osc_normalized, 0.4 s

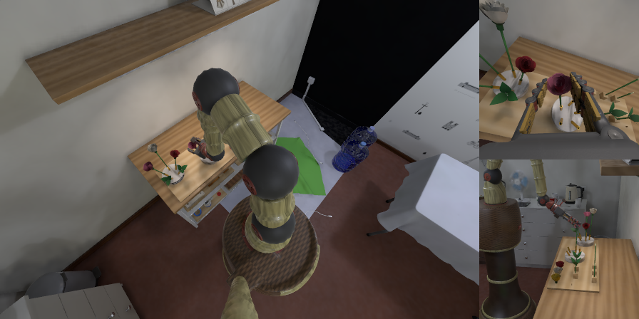R 643 -53 237, 81 6 -59, 26 -93 26, 49. Base. Camera 27 145 1092, 37 -34 -87, -68 -74 0

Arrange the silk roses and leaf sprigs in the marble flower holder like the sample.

[0.003, -0.003, 0.004, 0.000, 0.000, 0.000, 0.04, 0.000, 0.000, 0.000]
